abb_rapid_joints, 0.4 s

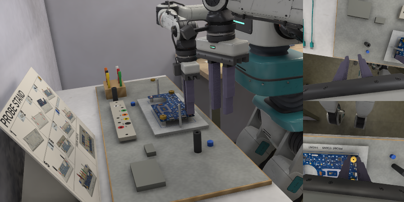R joints 93 -3 -94 92 92 -86 95, 352 96 66, 0 0 -100, 0 100 0, 20. L joints 130 81 -113 128 -75 99 70, 323 342 165, 0 0 -100, 40 -92 0, 32. Torso joints 309. Base. Camera 550 1031 461, -7 -93 -35, -99 11 -9
T_ROB_R: MoveAbsJ [92.5,-3.3,-94.0,92.0,92.3,-85.8,95.2], vmax, fine, tool0;
T_ROB_R: g_MoveTo 20.3;
T_ROB_L: MoveAbsJ [129.7,80.6,-112.9,127.5,-75.0,99.4,70.3], vmax, fine, tool0;
T_ROB_L: g_MoveTo 31.7;
Set_torso [309.1];
Set_base [0.0,0.0,0.0];

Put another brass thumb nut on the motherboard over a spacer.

T_ROB_R: MoveAbsJ [92.7,-3.2,-93.8,92.0,92.5,-86.0,95.2], vmax, fine, tool0;
T_ROB_R: g_MoveTo 32.3;
Set_base [-0.1,0.0,0.0];
